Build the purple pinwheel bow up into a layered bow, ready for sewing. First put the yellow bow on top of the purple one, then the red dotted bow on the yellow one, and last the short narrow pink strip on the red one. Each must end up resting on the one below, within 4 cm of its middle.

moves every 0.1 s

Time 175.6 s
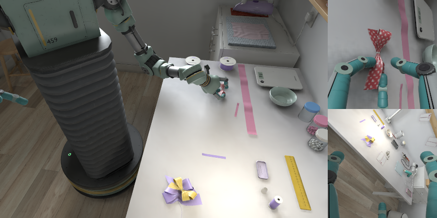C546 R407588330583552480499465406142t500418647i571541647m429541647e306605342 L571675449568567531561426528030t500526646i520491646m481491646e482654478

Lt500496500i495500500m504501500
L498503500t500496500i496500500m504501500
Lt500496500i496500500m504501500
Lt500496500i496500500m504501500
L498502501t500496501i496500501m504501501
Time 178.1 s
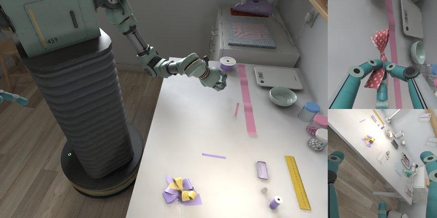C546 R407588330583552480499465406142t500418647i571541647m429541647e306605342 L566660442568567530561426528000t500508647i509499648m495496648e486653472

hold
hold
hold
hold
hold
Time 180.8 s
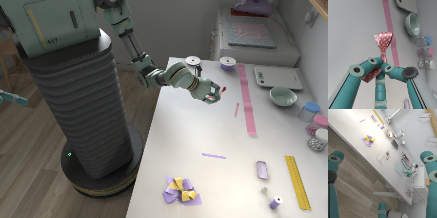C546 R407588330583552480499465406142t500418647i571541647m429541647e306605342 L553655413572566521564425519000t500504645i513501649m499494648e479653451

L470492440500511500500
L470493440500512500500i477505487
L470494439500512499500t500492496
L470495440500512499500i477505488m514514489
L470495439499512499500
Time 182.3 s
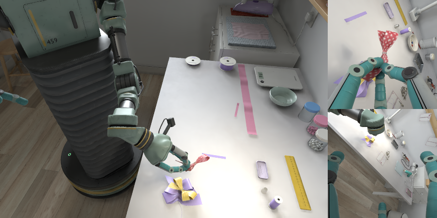C546 R407588330583552480499465406142t500418647i571541647m429541647e306604342 L514652330575565485563424486000t500504645i513501649m499494648e463631407

L478526456
L483530468e489468475
L490528482e496474482
L495524492e498482488
L498519498e499488492
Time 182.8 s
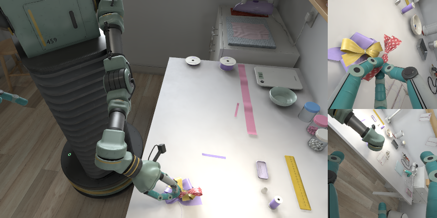C546 R406588329583552480499465406142t500418647i571541647m429541647e306604342 L507664316575564481562423484000t500504645i513501649m499494648e459619398

L499515501
L500508502
hold
hold
hold
hold
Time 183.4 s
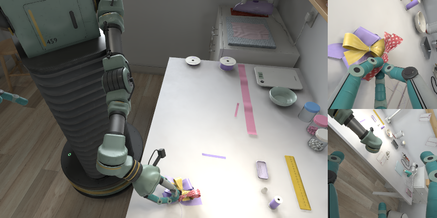C546 R407588330583552480499465406142t500418647i571541647m429541647e306604342 L507668316574564481562423484000t500504645i513501649m499494648e458618397

hold
L501497503
L501497504
L501497504
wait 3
L501497502i478504488m514512489
Lt500502499i487499493m504506494
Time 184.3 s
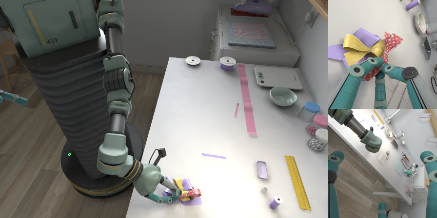C546 R407588330583552480499465406142t500418647i571541647m429541647e306604342 L507668316574564481562424484000t500504645i513501649m499494648e459619397

L501495502t500517502i508487499m482493500
L501494502t500535502i523478498m470486500
L501493502t500540502i527477499m464483500
L501494503t500527500m472487500
L501494502t500511499i511494499m485494499
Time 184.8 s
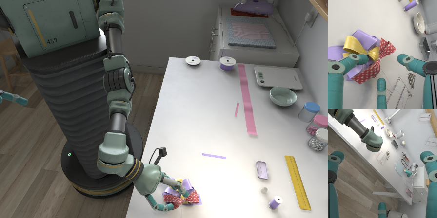C546 R407588330583552480499465406142t500418647i571541647m429541647e306604342 L508666316574564481562424484066t500543647i536479647m467479647e459619397

L501494502
L502493502
L501493502
L502494503
L501493502
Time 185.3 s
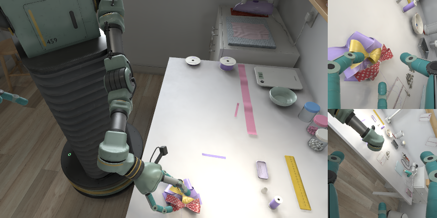C546 R407588330583552480499465406142t500418647i571541647m429541647e306604342 L508664316574564481563424484074t500545646i539478646m461477646e460619397

L501488502
L500480503
L498468506
L494459512e509506506
L485459523e510516513
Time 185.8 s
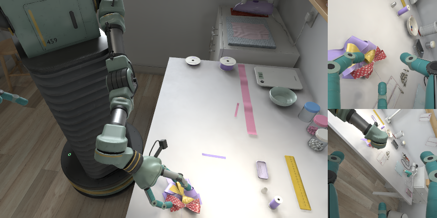C546 R407588329583552480499465406142t500418647i571541647m429541647e306604342 L508655317574564481563424484074t500545646i539478646m461477646e462621399

L477467534
L474479537
L478486532
L486493520
hold
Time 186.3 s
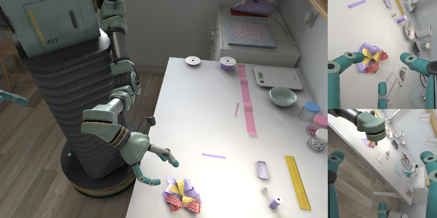C546 R407588330583552480499465406142t500418647i571541647m429541647e306604342 L499645329574564480563424484074t500545646i539478646m461477646e463631407

hold
L500499502
hold
Lt500496500i496502500m504502500
L501501499500501500500t500488500i490506500m510506500
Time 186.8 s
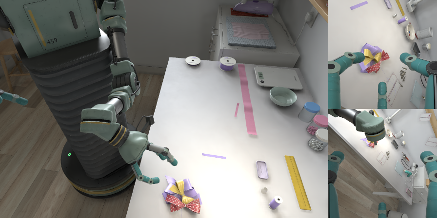C546 R407588330583552480499465406142t500418647i571541647m429541647e306604342 L499645330574564481562424484071t500543646i538478646m463478646e463631407

L503504496i490506500m510506500
L505509490500503500500t500488500i490506500m510506500
L508514485500505500500t500488500i490506500m510506500
L511521480500509500500t500489500i490505500m510506500
L513526476500511500500t500498499i497501499m503502499
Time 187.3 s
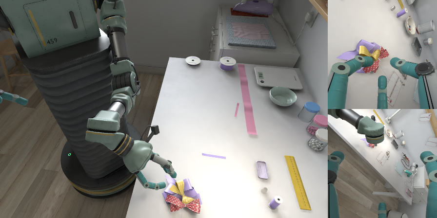C546 R407588330583552480499465406142t500418647i571541647m429541647e306604342 L502652323573564476561424479035t500524646i523487647m478487647e463630406

L514530474500513500500t500495498i492504497m508505497
L514533474499513500500t500499500i499500500m501500500
L512533476499512500500t500495500i494503499m506503499
L510532480499510500500t500493498i492505497m508505497
L508528485499507500500t500500501i500500501m500500501
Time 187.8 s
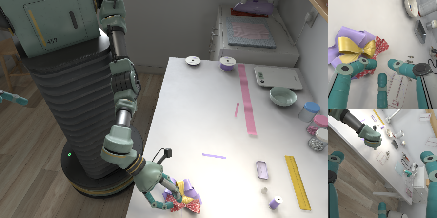C546 R407588330583552480499465406142t500418647i571541647m429541647e306604342 L507666312568564465556423469020t500518645i515491644m485491644e463627404

L506525490t500499500i500501500m501501500
L504519494t500504502i504498503m495497503
L502514497500501500500
L501510500
L500509501
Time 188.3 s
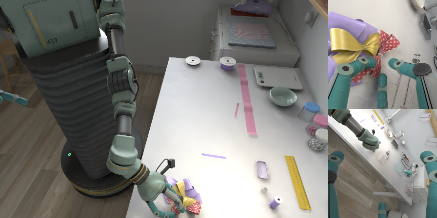C546 R407588330583552480499465406142t500418647i571541647m429541647e306604342 L508674309567564463556423468028t500522646i519489647m481489647e461622400

hold
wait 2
Li500498500
hold
Lt500496500i496500500m503500500
L500501503t500495500i496501500m504501500
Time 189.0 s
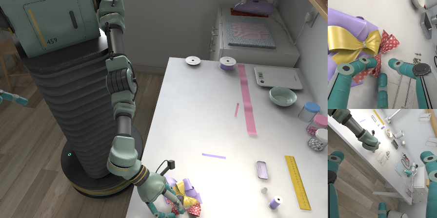C546 R407588330583552480499465406142t500418647i571541647m429541647e306604342 L508675308567564463556423468024t500520647i518491646m482491646e461621399

L501502503t500495500i496501500
L501502504t500495500i496501500m504501500
L501502504t500495500i496501501m504501501
L501502504t500495500i496500501
L501502504t500495500i496500501m504500501
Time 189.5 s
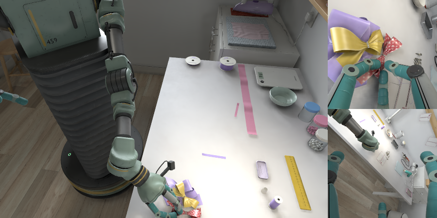C546 R406588330583552480499465406142t500418647i571541647m429541647e306604342 L508676308567564462556423468010t500512647i512495646m487495646e461620398

L500502504t500495500i495500500m505501500
L500502504t500495500i495500500m505500500
L500502504t500495500i495500500m506500500
L500502505t500495500i495500500m506500500
Lt500494500i494500500m506500500
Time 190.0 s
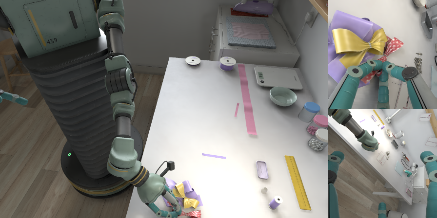C546 R406588330583552480499465406142t500418647i571541647m429541647e306604342 L508677308567564462555423468001t500508648i509498647m491498647e460620398

L500501505t500493499i494501500m507501500
L500495505t500493498i493501499m508501499
L500487505500498501500i492501499
L501472508500496501500t500485492i483507490m518508489e508506506
R500498502 L500458512500494500500t500475484i470516476m531516475e510507508
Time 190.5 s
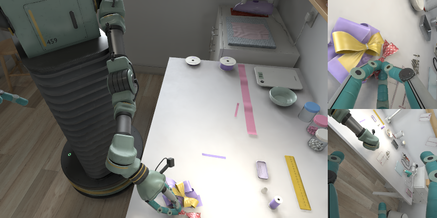C546 R407588329583552480499465406142t500418647i571541647m429541647e306604342 L508671310568564464557424470000t500505648i507497649m492497649e461622400

L497454521500493500500t500467476i462521463m539521462e512512512
L495460529500493500500
L495472531500494500500
L496482527500495500500
L498491518
